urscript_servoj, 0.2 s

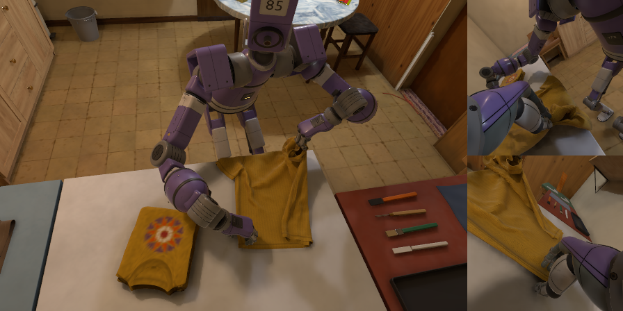R joints 71 44 -20 85 81 -86 -53, 555 -264 818, 4 1 -100, 37 93 2, 33, tips 15 23 124, 21 70 126, 4 71 125, -12 70 122. L joints 86 38 -37 126 100 -96 -22, 362 66 941, -3 1 -100, 19 98 0, 0, tips 15 -38 125, 20 -51 126, 4 -50 126, -13 -47 122. Torso joints 330. Base. Camera 856 -467 1695, -55 28 -79, 40 92 5
servoj([1.2371, 0.7653, -0.3439, 1.4917, 1.4067, -1.5048, -0.9230]) # right
rq_move(168) # right
set_thumb([0.015, 0.023, 0.124]) # right
set_index([0.021, 0.070, 0.126]) # right
set_middle([0.004, 0.071, 0.125]) # right
set_ring([-0.012, 0.070, 0.122]) # right
servoj([1.5086, 0.6663, -0.6381, 2.2003, 1.7382, -1.6686, -0.3788]) # left
rq_move(255) # left
set_thumb([0.015, -0.038, 0.125]) # left
set_index([0.020, -0.051, 0.126]) # left
set_middle([0.004, -0.050, 0.126]) # left
set_ring([-0.013, -0.047, 0.122]) # left
set_torso([0.330])
set_base([0.000, 0.000, 0.0000])

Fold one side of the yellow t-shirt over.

servoj([1.2325, 0.7637, -0.3447, 1.4883, 1.4049, -1.5001, -0.9277]) # right
rq_move(169) # right
set_ring([-0.012, 0.071, 0.122]) # right
set_thumb([0.019, -0.071, 0.109]) # left
set_index([0.019, -0.030, 0.116]) # left
set_middle([0.005, -0.040, 0.120]) # left
